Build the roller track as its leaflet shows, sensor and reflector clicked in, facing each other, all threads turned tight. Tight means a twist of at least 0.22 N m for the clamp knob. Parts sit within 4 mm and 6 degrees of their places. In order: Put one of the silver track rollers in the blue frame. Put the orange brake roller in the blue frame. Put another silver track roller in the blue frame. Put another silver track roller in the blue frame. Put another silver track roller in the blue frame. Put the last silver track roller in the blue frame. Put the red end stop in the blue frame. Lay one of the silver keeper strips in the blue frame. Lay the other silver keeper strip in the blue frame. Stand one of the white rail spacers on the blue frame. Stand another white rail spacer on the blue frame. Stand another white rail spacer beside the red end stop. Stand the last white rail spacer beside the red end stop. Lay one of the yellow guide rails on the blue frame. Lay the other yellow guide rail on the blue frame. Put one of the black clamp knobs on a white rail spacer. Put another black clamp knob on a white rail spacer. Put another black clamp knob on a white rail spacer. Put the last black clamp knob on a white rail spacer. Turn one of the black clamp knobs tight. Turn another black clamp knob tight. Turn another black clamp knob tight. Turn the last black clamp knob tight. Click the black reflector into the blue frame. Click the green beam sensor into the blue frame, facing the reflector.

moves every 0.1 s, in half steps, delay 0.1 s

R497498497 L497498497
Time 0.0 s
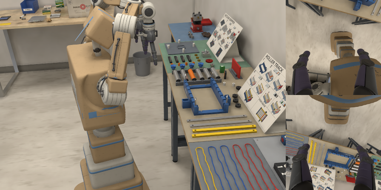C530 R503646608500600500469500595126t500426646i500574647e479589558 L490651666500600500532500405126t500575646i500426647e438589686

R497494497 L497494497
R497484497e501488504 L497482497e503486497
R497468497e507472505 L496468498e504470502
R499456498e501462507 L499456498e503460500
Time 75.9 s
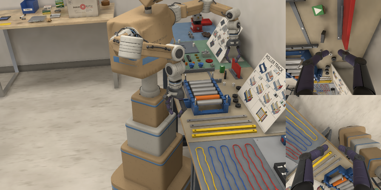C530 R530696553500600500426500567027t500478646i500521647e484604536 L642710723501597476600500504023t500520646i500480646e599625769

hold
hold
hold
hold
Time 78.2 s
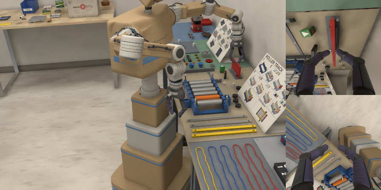C530 R530696553500600500426500567027t500478646i500521647e484604536 L653719737501597476600500506016t500516646i500483646e602628765

L497522500t500495500i500504500
L496508501t500495500i500504500
Lt500495500i500504500
Lt500496498i500506498
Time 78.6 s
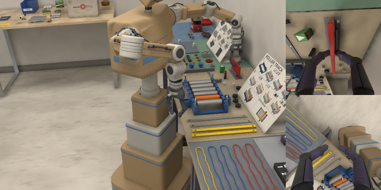C530 R530696553500600500426500567027t500478646i500521647e484604536 L653724737501597476600500506007t500511646i500487647e603631763

Lt500487493i500520490
L499494498t500478487i500533480
L499478498t500476485i500536477
L496454498t500476486
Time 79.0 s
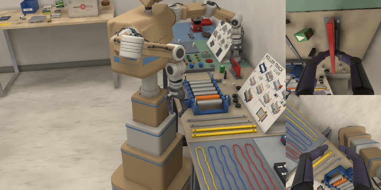C530 R530696553500600500426500567027t500478646i500521647e484604536 L653723737501597477600500506003t500509645i500489646e603631763

L495422497500502500500i500535478
L491396492500504500500
L480388478500512500500e492454506
L467396460503520500500e497450500
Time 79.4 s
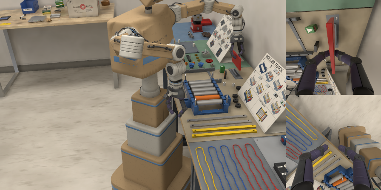C530 R530696553500600500426500567027t500478646i500521647e484604536 L652706736502597476600499504003t500508645i500489646e601625767

L453420438503530500500e501452492
L440444420503540500500e508458481
L431470412504544502500e513464474
L429488408504546502500
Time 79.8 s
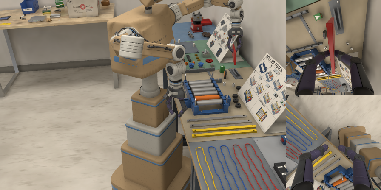C530 R530696553500600500426500567027t500478646i500521647e484604536 L642691722497598479598498479003t500508645i500489646e600615767

L426494405501548502500
L426496405500548503500
L426496405500548503500
L426498405498548504500
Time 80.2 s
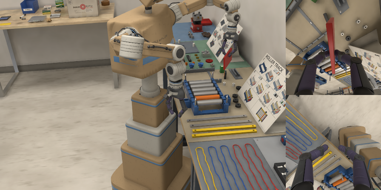C530 R530696553500600500426500567027t500478646i500521647e484604536 L626690701490598484584500446003t500508645i500489646e604611759

L426498405498548504500e528484421
L428498407497546505500e525482416
L433496417495540504500e517486422
L447496435495532504500
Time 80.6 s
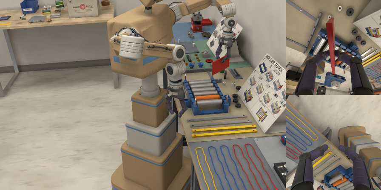C530 R530696553500600500426500567027t500478646i500521647e484603536 L611690681483598488561501421003t500508645i500489646e610607743

L462498456497524503500
L477498475497514503500
L488498489498506501500
L496496498498502501500
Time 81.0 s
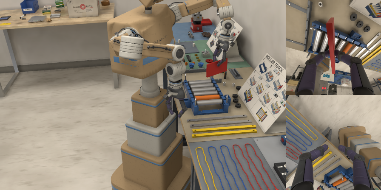C530 R530696552500600500426500567027t500478646i500521647e484604536 L604690672479597489548500412003t500508645i500489646e612606733

hold
hold
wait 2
L498498504
hold
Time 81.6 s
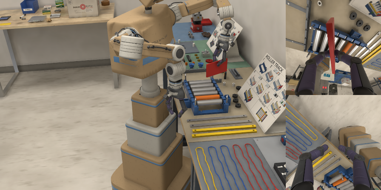C530 R530696553500600500426500567027t500478646i500521647e484604536 L604690672479597488548500412003t500508645i500489646e612606732

L500498503
hold
hold
hold
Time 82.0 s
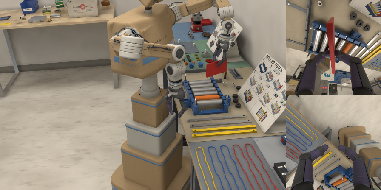C530 R530696553500600500426500567027t500478646i500521647e484604536 L604691673479597488548500412003t500508645i500489646e612606733

B500499496
B500497485
B499494470
Lt500478487i500536477 B499490456
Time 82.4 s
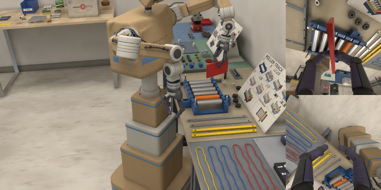C530 R526696551500600500428500569027t500478646i500521647e481604536 L604691669478597489545500411003t500508645i500489646e613606730

B499487444
B498486436
B498485431
B498485432
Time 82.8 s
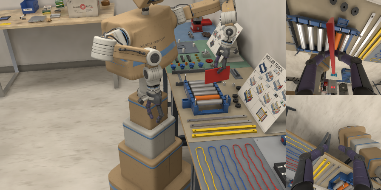C530 R501696544500600500442500581027t500478646i500521647e456604537 L599691645477597493528500404003t500509645i500489646e618606707

B498486436
B498487443
B499489453
B500493468
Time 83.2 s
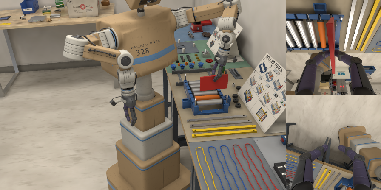C530 R474696541500600500458500591027t500478646i500521647e428604543 L589691623476597498510500400003t500509645i500489646e619606678

B500497485
hold
hold
hold
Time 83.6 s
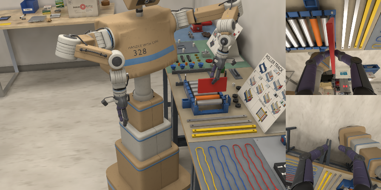C530 R468696541500600500461500592027t500478646i500521647e420604546 L587691618476597499506500400003t500509645i500489646e619606670

hold
L498514501 B500500500
L498534501
L497554503
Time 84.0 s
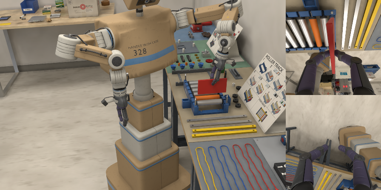C530 R468696541500600500462500592027t500478646i500521647e420604546 L587693618476597499506500400003t500509645i500489646e619607669

L497564503
L497554503
L498530501
L498514501
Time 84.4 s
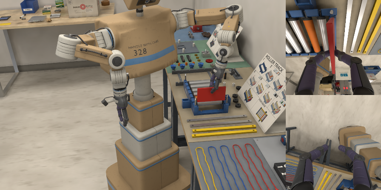C530 R468696541500600500461500592027t500478646i500521647e420604546 L586706618476597499506500400003t500509645i500489646e620615666

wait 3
L500496503
hold
hold
L500506500504500499500
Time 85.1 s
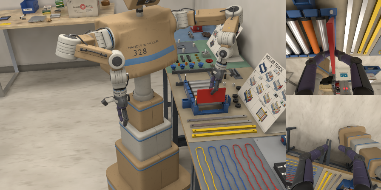C530 R468696541500600500461500592027t500478646i500521647e420604546 L586707618476597499506500400003t500509645i500489646e620616666

L500514500507500499500
L498516501
L498514501503500500500
L498512501502500499500
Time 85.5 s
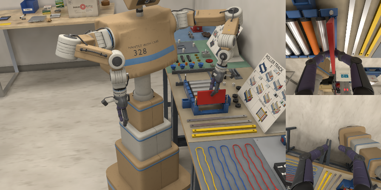C530 R468696541500600500461500592027t500478646i500521647e420604546 L586710618476597502506503400003t500509645i500489646e619618663

L500510503
L500508503
L500506503
L498502501
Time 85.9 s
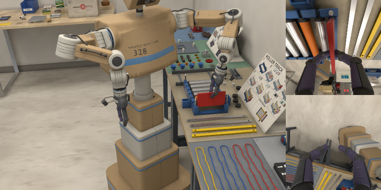C530 R468696541500600500461500592027t500478646i500521647e420604546 L586713618477597503506504400003t500509645i500489646e618619662

hold
hold
hold
L500498503
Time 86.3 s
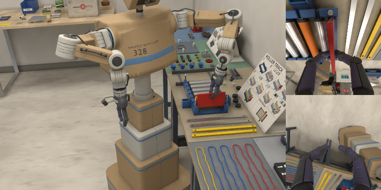C530 R468696541500600500461500592027t500478646i500521647e420604546 L586714618477597503506504400003t500509645i500489646e618620662

hold
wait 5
L500508503
L500522503
L498530501
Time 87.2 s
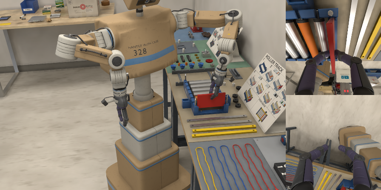C530 R468696541500600500461500592027t500478646i500521647e420604546 L586716618477597503506504400003t500509645i500489646e618620662

L498530501
L500520503500500500500
L500512503t500483492i500529484
L500506503t500494498i500511496
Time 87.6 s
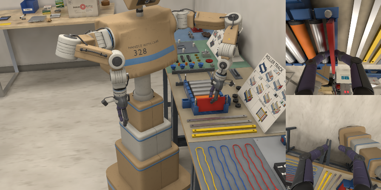C530 R468696541500600500461500592027t500478646i500521647e420604546 L586722618476597503506505400003t500509645i500489646e618624660

L500502503t500501500i500499500
Lt500503500i500497500
Lt500505500i500495500
Lt500507500i500495500
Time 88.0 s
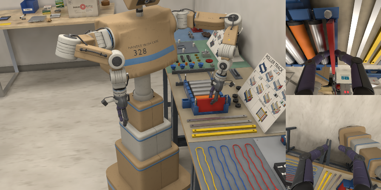C530 R468696541500600500461500592027t500478646i500521647e420604546 L587722618476597503506504400009t500511645i500486646e618625660

Lt500506500
L497498503i500498500
hold
hold
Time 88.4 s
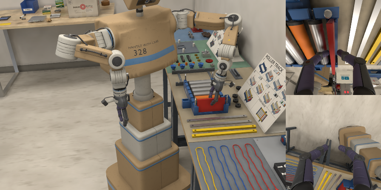C530 R468696541500600500461500592027t500478646i500521647e420604546 L586723618476597503506504400019t500518646i500482646e618625660

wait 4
L500480503
L500464503
L500464503e501474502
L500468503
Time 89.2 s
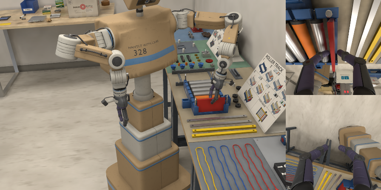C530 R468696541500600500461500592027t500478646i500521647e420604546 L586719618476597503506504400020t500518645i500482646e618623661

L498482501
L498492501
hold
L500498503
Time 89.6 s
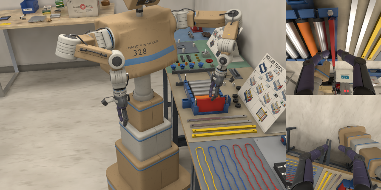C530 R468696541500600500461500592027t500478646i500521647e420604546 L586715618476597503506504400020t500518645i500482646e618620661

Lt500501501i500500501
Lt500508503i500492503
Lt500526506i500474505
Lt500543503i500456503
Lt500543498i500454497
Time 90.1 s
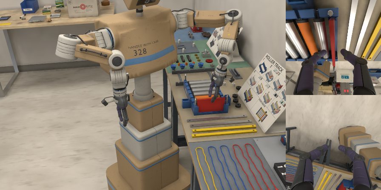C530 R468696541500600500461500592027t500478646i500521647e420604546 L586715618476597503506504400052t500535651i500466651e618620661

Lt500530495i500468495
Lt500515495
hold
hold
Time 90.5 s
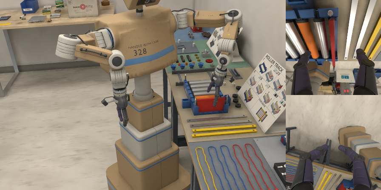C530 R468696541500600500461500592027t500478646i500521647e420604546 L586715618476597503506504400126t500573646i500428647e618620661

Lt500501500
L500494503
L501478502
L509458498499500498500t500494500i500505499
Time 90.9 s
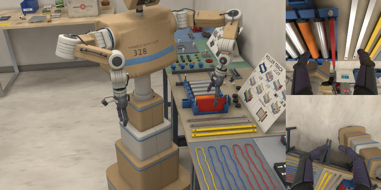C530 R468696541500600500461500592027t500478646i500521647e420604546 L586714618476597503506504400126t500575646i500427647e618620661

L531448491495500494500t500488500i500511500
L559448481493500488500t500488500i500511500
L586466469492498483500t500490500i500511500
L604488463489498480500t500493500i500511500
